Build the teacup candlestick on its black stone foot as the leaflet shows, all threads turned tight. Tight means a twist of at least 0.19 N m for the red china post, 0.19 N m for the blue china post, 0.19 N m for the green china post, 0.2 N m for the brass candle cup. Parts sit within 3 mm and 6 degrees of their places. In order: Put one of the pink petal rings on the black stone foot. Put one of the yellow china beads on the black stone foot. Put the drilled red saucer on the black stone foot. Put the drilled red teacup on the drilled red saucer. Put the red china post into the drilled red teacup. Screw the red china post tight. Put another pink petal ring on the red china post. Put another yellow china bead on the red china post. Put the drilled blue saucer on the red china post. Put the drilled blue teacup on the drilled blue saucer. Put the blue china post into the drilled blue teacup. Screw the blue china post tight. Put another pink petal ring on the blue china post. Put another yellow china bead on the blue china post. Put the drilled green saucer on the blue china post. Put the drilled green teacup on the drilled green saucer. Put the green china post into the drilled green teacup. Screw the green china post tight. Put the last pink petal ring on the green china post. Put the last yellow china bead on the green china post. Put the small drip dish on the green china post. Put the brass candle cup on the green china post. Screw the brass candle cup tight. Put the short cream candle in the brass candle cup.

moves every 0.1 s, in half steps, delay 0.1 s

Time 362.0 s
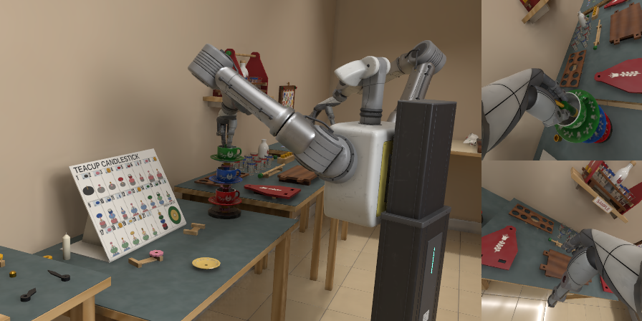C511 R589559778500600500424500565104t509490633i525612635m507613635r489613631e669482706 L489571715499600499517500401015t516465634i526433635m507433635r489455563e474500605

L503502499499596497500t503468487i497515495r500499499e443630518
L499504497499602497500t503468487r500499499
L503504499499606497500t503467486
L503504499497606496500t503468486
L504504497497606496500t503468486e537552602
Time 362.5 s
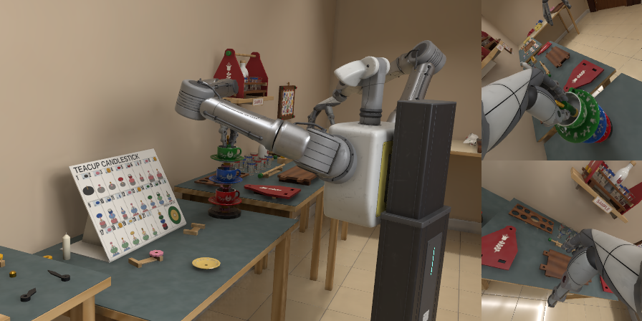C511 R589559778500600500424500565104t509490633i525612635m507613635r489613631e669482705 L488572715498600500434499425016t516466634i525433635m507434635r489454560e465525611

L504504497499606497500t503468486
L505504498498606499500t502468486e578512619
L506504496497598501500t502468486
L506502496497562501500t502468486
L505502496496524498500t502468487
